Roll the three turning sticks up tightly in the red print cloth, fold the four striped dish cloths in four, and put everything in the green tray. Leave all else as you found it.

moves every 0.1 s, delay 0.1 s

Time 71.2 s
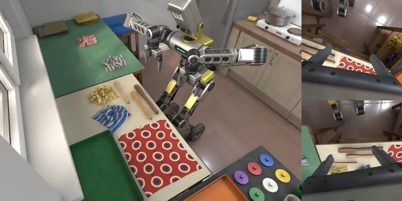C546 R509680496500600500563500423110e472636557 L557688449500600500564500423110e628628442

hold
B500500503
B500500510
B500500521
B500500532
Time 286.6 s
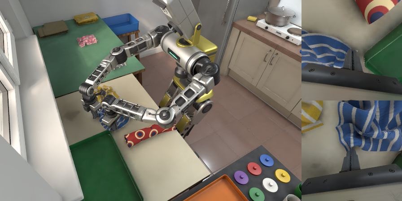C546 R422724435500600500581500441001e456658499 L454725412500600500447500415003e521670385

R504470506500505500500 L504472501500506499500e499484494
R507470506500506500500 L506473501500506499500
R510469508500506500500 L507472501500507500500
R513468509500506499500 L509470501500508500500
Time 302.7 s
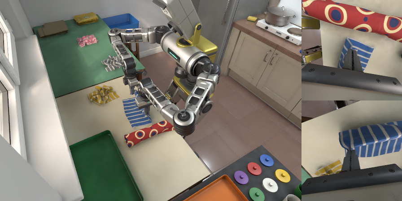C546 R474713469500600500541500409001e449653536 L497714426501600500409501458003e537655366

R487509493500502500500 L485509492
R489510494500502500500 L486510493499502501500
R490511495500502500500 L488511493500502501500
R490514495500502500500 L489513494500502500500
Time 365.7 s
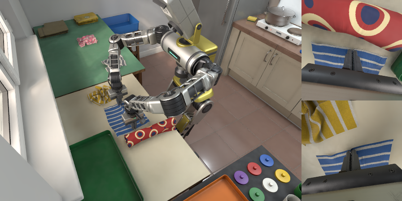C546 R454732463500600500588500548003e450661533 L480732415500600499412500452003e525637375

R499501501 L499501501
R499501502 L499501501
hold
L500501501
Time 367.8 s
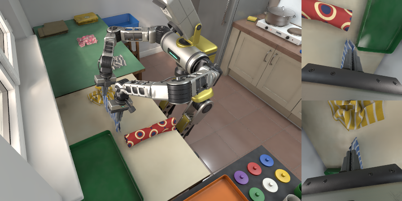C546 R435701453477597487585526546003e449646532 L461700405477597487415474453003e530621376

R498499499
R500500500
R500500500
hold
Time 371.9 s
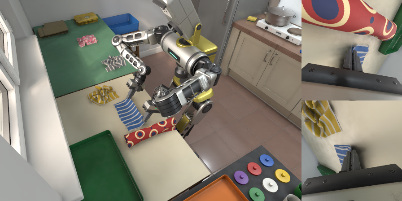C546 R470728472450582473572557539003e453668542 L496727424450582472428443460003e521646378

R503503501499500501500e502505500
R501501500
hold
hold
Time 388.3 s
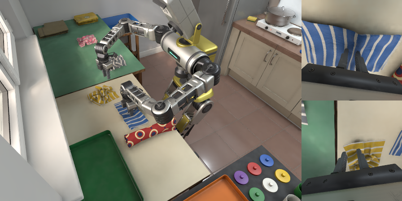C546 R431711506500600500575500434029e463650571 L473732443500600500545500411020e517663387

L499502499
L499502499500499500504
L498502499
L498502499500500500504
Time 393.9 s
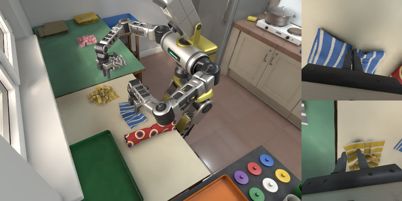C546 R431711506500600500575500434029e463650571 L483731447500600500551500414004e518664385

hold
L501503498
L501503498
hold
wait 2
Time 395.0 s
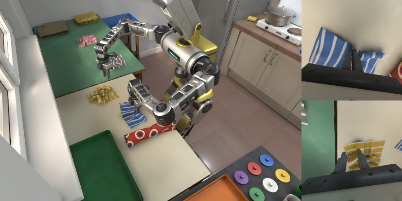C546 R431711506500600500575500434029e462650571 L484729446500600500549500413005e519662384

L499495499500502500535
L499497500500502500500
L499498499500502500500
L498496499500503500500
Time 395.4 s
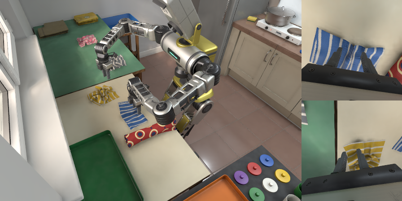C546 R431711506500600500575500434029e463650571 L483727446500600500546500411054e518661384

L496494498
L491494496500502500500
L485496494500503500500
L482499493500503500500
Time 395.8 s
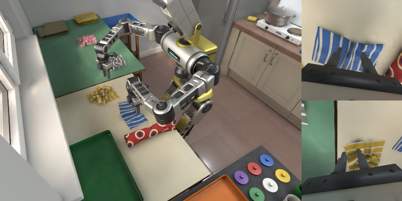C546 R431711506500600500575500434029e463650571 L480725445500600500543500410054e518660384

L483502494500503500500
L489502496
hold
hold
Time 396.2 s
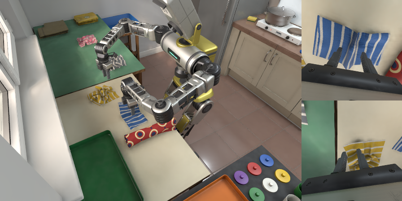C546 R431711506500600500575500434029e463650571 L475725443500600500540500408054e517660385

hold
L503505501500500500492
L505510502500500500491
L506512503
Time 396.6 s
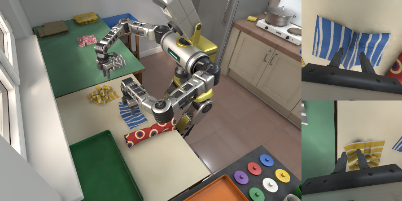C546 R431711506500600500575500434029e463650571 L476727443500600500540500408045e517661385

L505511502
L503509501
L501507500
L500504500
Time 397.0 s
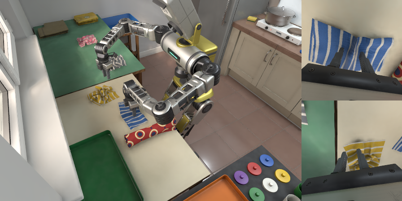C546 R431711506500600500575500434029e463650571 L477731444500600500540500408045e518663386

L500502500500500500495
L500502501
L500502501500500500490
L500502501
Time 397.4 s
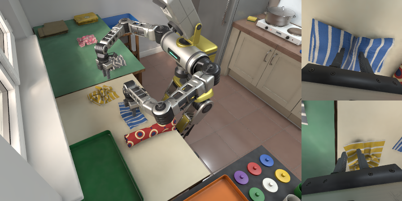C546 R431711506500600500575500434029e463650571 L477732444500600500540500408035e518663386

L499502501500500500497
L499502502
L500502502500500500497
L500502502
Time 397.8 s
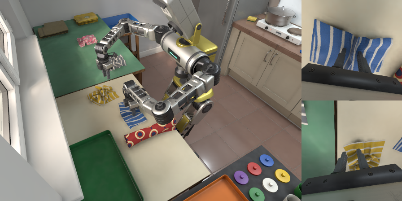C546 R431711506500600500575500434029e463650571 L477732445500600500540500408029e517663386

L500502502500500499497
hold
L499502501500500500496
L499502502
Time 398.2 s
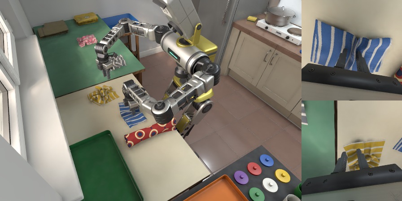C546 R431711506500600500575500434029e463650571 L476732445500600500540500408023e517663387

L500502502500500500496
hold
L500502501500500500496
L499502502
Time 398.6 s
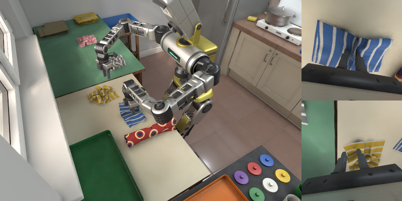C546 R431711506500600500575500434029e462650571 L476732446500600500539500408015e517664387

L499502502500500500496
hold
L500502501500500500494
L500502502500500500494
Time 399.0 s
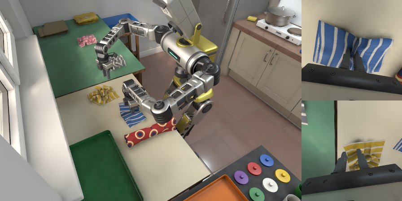C546 R431711506500600500575500434029e463650571 L476731446500600500539500408004e516664388

L500502502
L500502502
hold
L500502501
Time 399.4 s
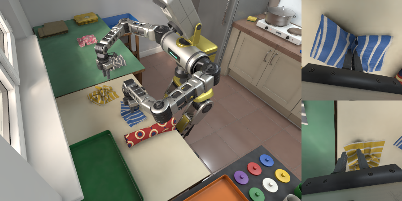C546 R431711506500600500575500434029e462650571 L476731447500600500539500408004e516664388

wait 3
L500498501
L500493501e498493500
L499487500
L499484500
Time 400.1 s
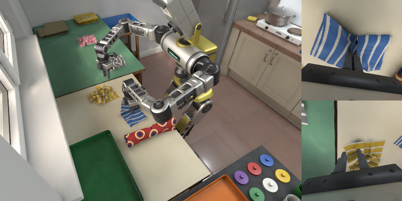C546 R431711506500600500575500434029e463650571 L476730447500600500539500408003e515661388

L499482499
L500481499
L500480500
L499479500
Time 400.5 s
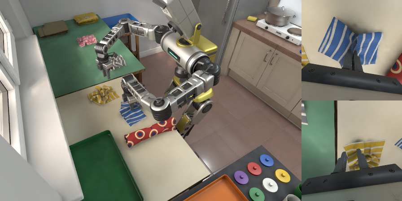C546 R431711506500600500575500434029e463650571 L475722447500600500539500408003e515658387

L499477499
L499476499
L500476499
L500475499
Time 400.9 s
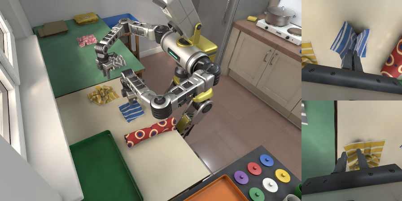C546 R431711506500600500575500434029e462650571 L475712446500600500539500408003e515653386

L499471499
L499468498e500480498
L498470497
L499477497
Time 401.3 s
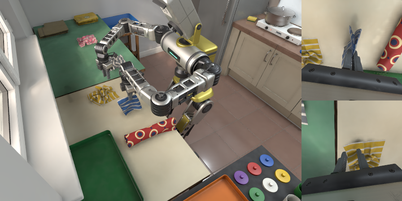C546 R431711506500600500575500434029e462650571 L475699446500600500539500408003e515645386

L499487499500500499500
hold
hold
hold
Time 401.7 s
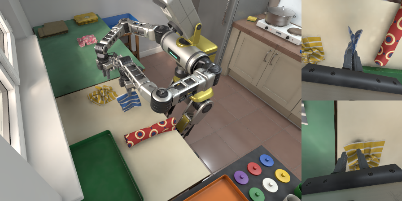C546 R431711506500600500575500434029e462650571 L474694445501600500539500408003e515644386

hold
hold
hold
hold
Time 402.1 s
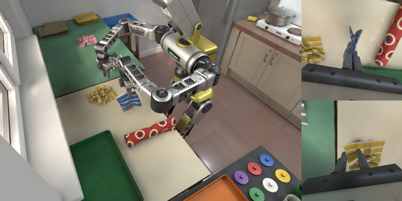C546 R431711506500600500575500434029e462650571 L474694445501600500539499408003e515644386

hold
hold
hold
hold
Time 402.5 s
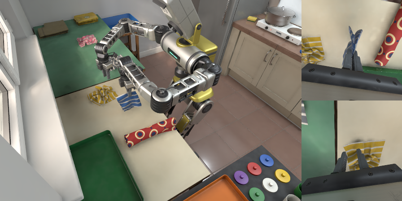C546 R431711506500600500575500434029e462650571 L474694445501600500539499408003e515644386

hold
hold
hold
L500493493499503502500
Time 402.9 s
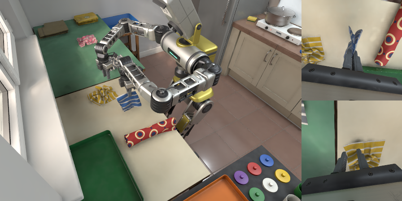C546 R431711506500600500575500434029e462650571 L474694445501600500539499408003e515644386

L499485485498506503500
L498478475498508503500
L497475468498508503500
L497480465498510503500
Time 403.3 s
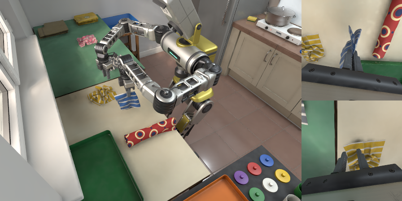C546 R431711506500600500575500434029e463650571 L473686436496600497530499405003e520640380

L498486464497511503500
L498492461495513503500
L498494459494514503500
L499496456494515503500
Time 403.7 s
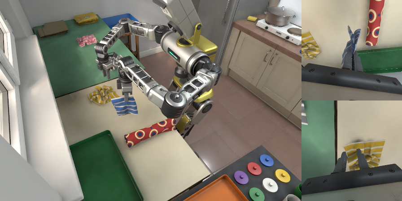C546 R431711506500600500575500434029e463650571 L472682419490599492512494401003e528638372

L500496454494516504500e527498481
L500497451494516504500e530497481
L499497450494515503500
L498497449494515503500
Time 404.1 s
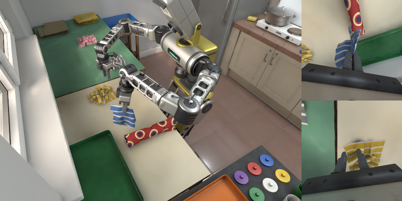C546 R431711506500600500575500434029e463650571 L472680399483598487489485402003e540638364

L498498449494515504500
L498499450494516504500
L497499452494516503500
L496499453494515503500
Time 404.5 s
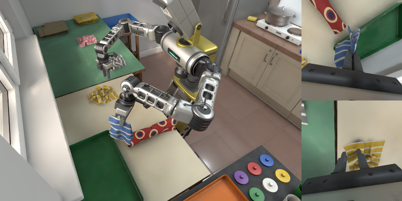C546 R431711506500600500575500434029e463650571 L471680377474595484468476408003e551640359

L494499454494514503500
L493500454493512503500
L492501454491511503500e508499498
L491502452491511503500
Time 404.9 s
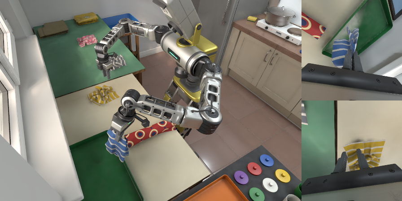C546 R431711506500600500575500434029e463651571 L468680357467592480454466418003e556641358

L490502451491511503500
L490503451492511503500
L489503452491511503500
L488504454491511503500
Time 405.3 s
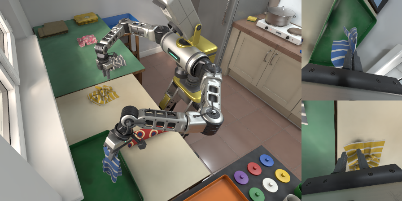C546 R431711506500600500575500434029e463651571 L463681336459588475443454432003e557642358

L488505457491511503500
L488506461491511503500
L487506466491511503500
L487506472492511503500
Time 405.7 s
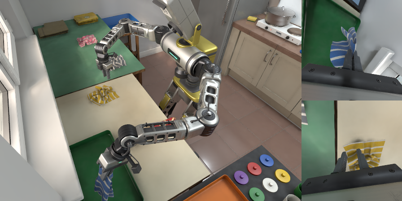C546 R431711506500600500575500434029e463651571 L458683319452583471435444448003e553645359

L487507478492510503500
L487511483494507503500
L486516487496504503500
L487521490497502503500
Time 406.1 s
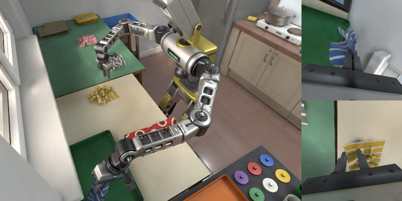C546 R431711506500600500575500434029e463651571 L452688311445578470433437460003e547648361

L489524491497501502500
L492520492497501502500
L494514495497501502500e493504503
L497508498
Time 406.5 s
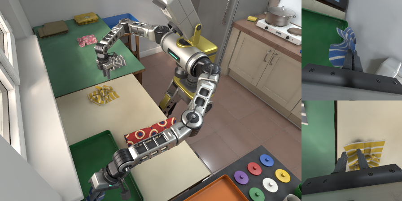C546 R431711506500600500575500434029e463651571 L449696308442575468434434464003e542652363

hold
hold
hold
hold
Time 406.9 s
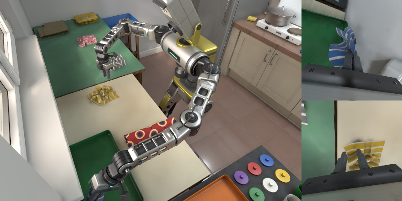C546 R431711506500600500575500434029e463650571 L448697308442575467434433465003e542652363

hold
L501499499
hold
hold
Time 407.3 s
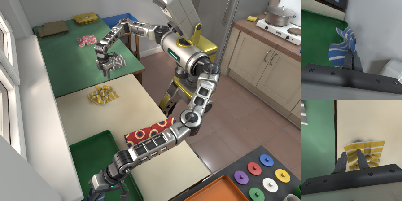C546 R431711506500600500575500434029e462650571 L449697308442575467434433465003e542652363

hold
hold
hold
L495501505
L491503509
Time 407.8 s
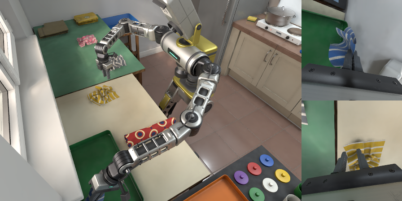C546 R431711506500600500575500434029e462650571 L448697308442575467434433464003e542652364

L487505513
L488507513
L493509512
L500510509
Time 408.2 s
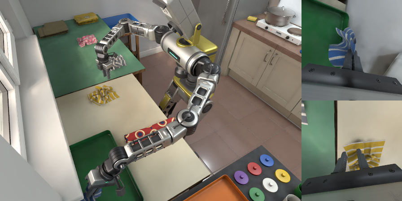C546 R431711506500600500575500434029e463650571 L444700314442575467434434465003e539654365

L506510508
L511509508501500500500
L515507507501500499500
L519505505501500498500
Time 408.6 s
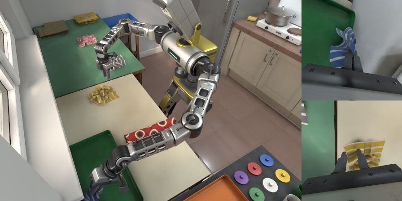C546 R431711506500600500575500434029e463650571 L448703317442575468434434464003e546655362

L522505504501500498500
L524505503502500498500
L524505503502500497500
L523505502502500497500
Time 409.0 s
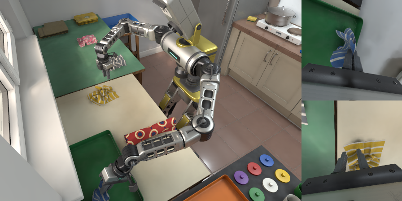C546 R431711506500600500575500434029e463650571 L458706318445578469432437462003e556655358

L521508502501500497500
L519511503501500498500
L517514503502501498500
L517516503502501497500e510501498
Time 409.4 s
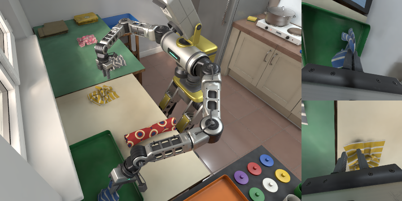C546 R431711506500600500575500434029e463650571 L466710319448580471430440461003e563655357

L516518503501500497500e510501499
L514518503501500498500e508501499
L513519503502500498500
L512518503501500498500
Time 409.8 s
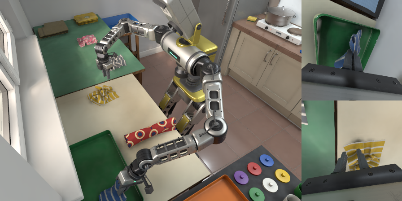C546 R431711506500600500575500434029e463650571 L472718320451583473427444460003e566656357

L512519504501500498500
L512518504501500498500
L509515503501500498500
L506510502
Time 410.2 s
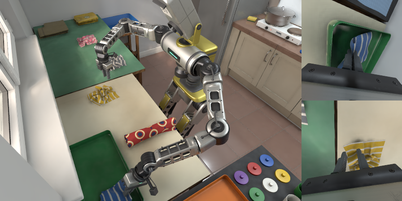C546 R431711506500600500575500434029e463650571 L477725322453584474426446460003e569658357

L503506501501500499500
hold
hold
hold
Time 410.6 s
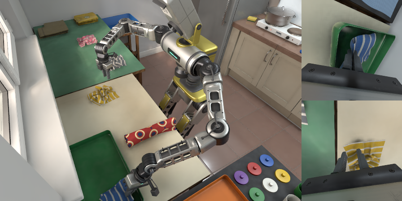C546 R431711506500600500575500434029e462650571 L478727322454585475426447459003e569658357

hold
L497500499
L493501497
L488501495499500501500
L485501493
L483501493
